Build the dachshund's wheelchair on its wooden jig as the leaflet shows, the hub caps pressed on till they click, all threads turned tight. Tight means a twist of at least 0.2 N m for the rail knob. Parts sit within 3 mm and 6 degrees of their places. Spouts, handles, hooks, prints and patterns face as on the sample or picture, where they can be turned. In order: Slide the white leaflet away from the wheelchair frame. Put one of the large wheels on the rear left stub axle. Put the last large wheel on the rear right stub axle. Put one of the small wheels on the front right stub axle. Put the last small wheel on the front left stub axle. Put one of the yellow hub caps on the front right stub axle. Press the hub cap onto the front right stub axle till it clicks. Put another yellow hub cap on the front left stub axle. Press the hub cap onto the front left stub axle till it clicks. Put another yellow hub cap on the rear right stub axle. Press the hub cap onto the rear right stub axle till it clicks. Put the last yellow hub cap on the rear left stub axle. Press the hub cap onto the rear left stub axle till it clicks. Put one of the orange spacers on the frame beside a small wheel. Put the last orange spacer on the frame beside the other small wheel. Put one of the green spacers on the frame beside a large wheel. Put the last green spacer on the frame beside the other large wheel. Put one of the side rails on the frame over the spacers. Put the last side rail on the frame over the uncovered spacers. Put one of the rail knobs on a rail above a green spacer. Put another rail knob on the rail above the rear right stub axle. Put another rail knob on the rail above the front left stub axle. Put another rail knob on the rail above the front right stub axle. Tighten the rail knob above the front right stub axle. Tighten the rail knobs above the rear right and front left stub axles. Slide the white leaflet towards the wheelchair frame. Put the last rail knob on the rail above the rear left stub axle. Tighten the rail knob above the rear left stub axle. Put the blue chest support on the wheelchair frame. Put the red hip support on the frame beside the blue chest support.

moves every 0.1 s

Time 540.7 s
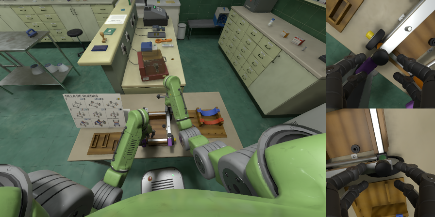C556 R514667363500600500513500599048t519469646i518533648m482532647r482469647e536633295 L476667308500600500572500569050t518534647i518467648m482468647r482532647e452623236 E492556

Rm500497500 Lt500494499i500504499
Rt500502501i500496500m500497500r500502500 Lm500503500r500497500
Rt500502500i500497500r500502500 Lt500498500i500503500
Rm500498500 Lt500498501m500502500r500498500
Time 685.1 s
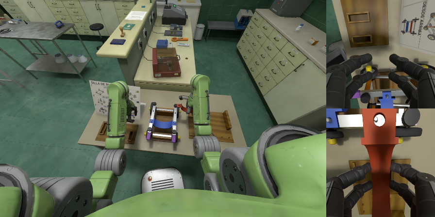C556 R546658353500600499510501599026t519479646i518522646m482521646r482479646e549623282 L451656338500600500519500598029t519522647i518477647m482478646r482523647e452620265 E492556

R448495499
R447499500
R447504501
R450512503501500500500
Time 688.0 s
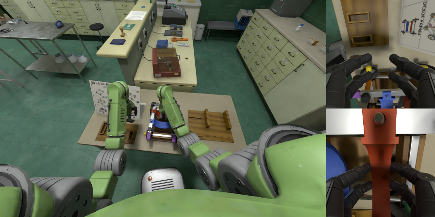C556 R505680356500600501509499600026t519479646i518522646m482521646r482479646e536634287 L451656338500600500519500598029t519522647i518477647m482478646r482523647e453620265 E492556

hold
Rt500512496i500481493m500481493r500518494
Rt500504499i500493498m500493498r500506498
Rt500499500i500501500m500501500r500499500
R501500499t500499500i500501500m500501500r500499500
Rt500499500i500502500m500502500r500499500
Rt500498500i500502500m500502500r500498500
Rt500495500i500505500m500505500r500495500
Rt500495500
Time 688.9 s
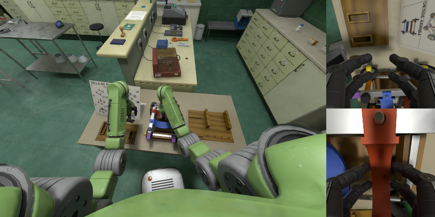C556 R505680356500600501509500600035t519475646i518526646m482525646r482475646e536634287 L451656338500600500519500598029t519522647i518477647m482478646r482523647e453620265 E492556

Rt500496500
hold
R500497499
R500489499r500499500
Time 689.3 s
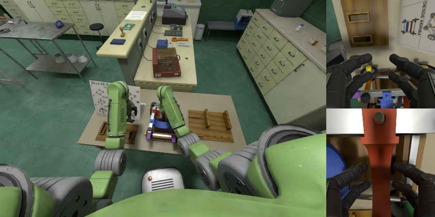C556 R505680356500600501509500600042t519471646i518529646m482529646r482472646e536634287 L451656338500600500519500598029t519522647i518477647m482478646r482523647e453620265 E492556

R500481499
R500477499
R501477499
R501485499
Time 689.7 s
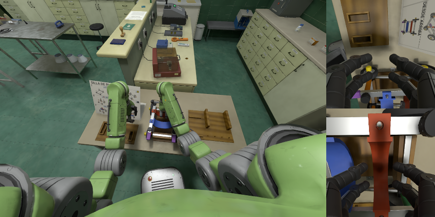C556 R505671356499600501509499600042t519471646i518529646m482529646r482471646e535632288 L451656338500600500519500598029t519522647i518477647m482478646r482523647e453620265 E492556

R500495499
hold
hold
R502491501
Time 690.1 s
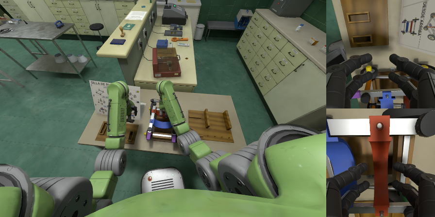C556 R505670356500600501509499600042t519471646i518529646m482529646r482471646e535631288 L451656338500600500519500598029t519522647i518477647m482478646r482523647e453620265 E492556

R505482504500501500500
R512477514500503500500
R519475523500504500500
R524475529500505500500
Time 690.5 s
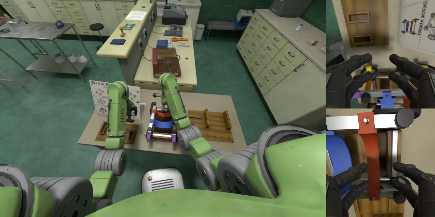C556 R510661363500600501513499599042t519471646i518529646m482529646r482471646e535625294 L451656338500600500519500598029t519522647i518477647m482478646r482523647e453620265 E492556

R525476531500505500500
R526475531500505500500
R525474530500505499500
R523475527501505499500
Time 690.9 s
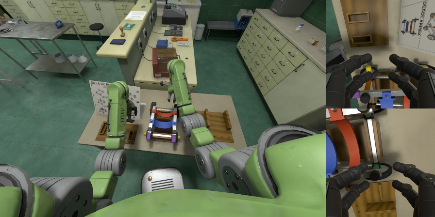C556 R521650376500600500521500598042t519471646i518529646m482529646r482471646e538615306 L451656338500600500519500598029t519522647i518477647m482478646r482523647e453620265 E492556

R519478523501504500500
R514484516501503500500
R509488510501502500500
R505494504
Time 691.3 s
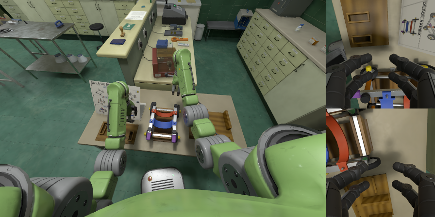C556 R527643385500600500526500597042t519471646i518529646m482529646r482471646e540608313 L451656338500600500519500598029t519522647i518477647m482478646r482523647e453620265 E492556

hold
hold
hold
hold
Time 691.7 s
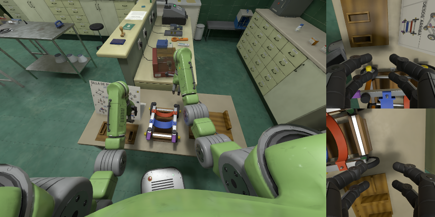C556 R528643385500600501526499597042t519471646i518529646m482529646r482471646e540608314 L451656338500600500519500598029t519522647i518477647m482478646r482523647e453620265 E492556

R500499498
hold
hold
hold
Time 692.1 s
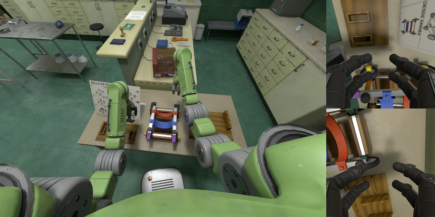C556 R528643385500600501526499597042t519471646i518529646m482529646r482471646e540608314 L451656338500600500519500598029t519522647i518477647m482478646r482523647e453620265 E492556

hold
hold
hold
hold
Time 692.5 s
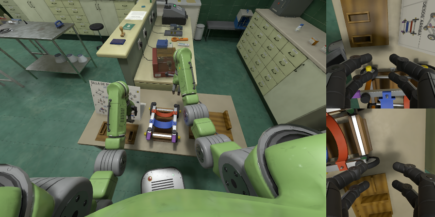C556 R528643385500600501526499597042t519471646i518529646m482529646r482471646e540608314 L451656338500600500519500598029t519522647i518477647m482478646r482523647e453620265 E492556

done
